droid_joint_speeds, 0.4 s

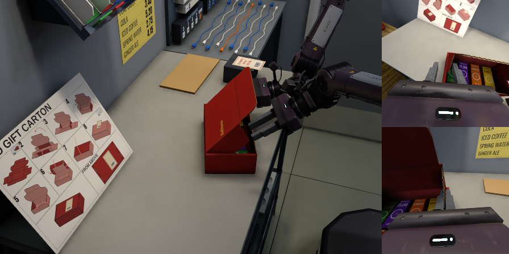R joints 97 -11 -147 78 -5 -59 -27, 657 109 113, 93 31 -17, 31 -95 0, 2. L joints 110 75 -126 126 -44 -56 -33, 536 344 170, 77 30 -56, 40 -92 6, 35. Torso joints 763. Base. Camera 393 1298 891, 26 -76 -60, -95 -32 -1

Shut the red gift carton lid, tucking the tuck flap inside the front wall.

[0.00, 0.00, 0.00, 0.00, 0.00, 0.00, 0.00, 1.00, 0.33, -0.31, 0.37, -0.24, -1.42, 0.96, 1.78, 0.52, 0.000, 0.000, 0.000, 0.000]
